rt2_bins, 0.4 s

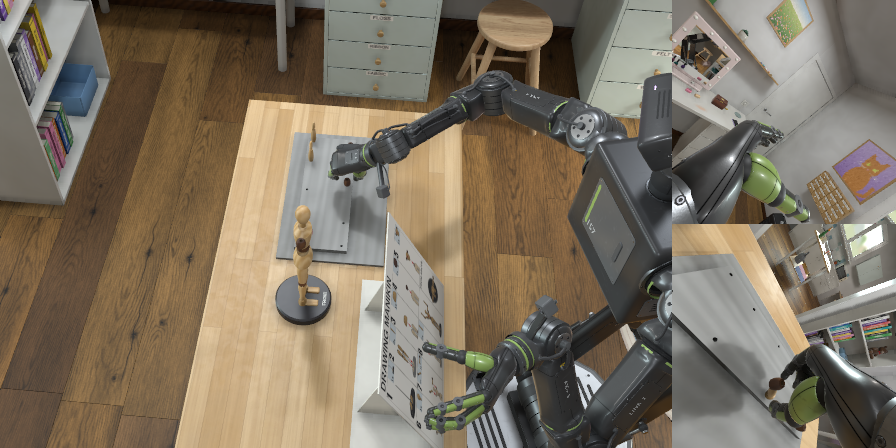R 510 -475 63, -11 -38 -92, 97 -23 -2, 20, tips 15 22 125, 15 72 126, 6 43 74, -10 40 66, -21 39 59. L 555 304 485, 98 -22 2, -22 -97 -9, 96, tips 15 12 123, 21 -106 124, 4 -106 125, -13 -107 122, -28 -104 102. Base. Camera 839 824 1599, -14 -60 -79, -98 20 3

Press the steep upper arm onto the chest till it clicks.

0 125 119 108 129 131 134 227 128 131 128 128 125 128 128 128 128 128 128 128 128 128 128 128 128 128 128 128 128 0 128 128 128 128 128 128 128 128 128 128 128 128 128 128 128 128 128 128
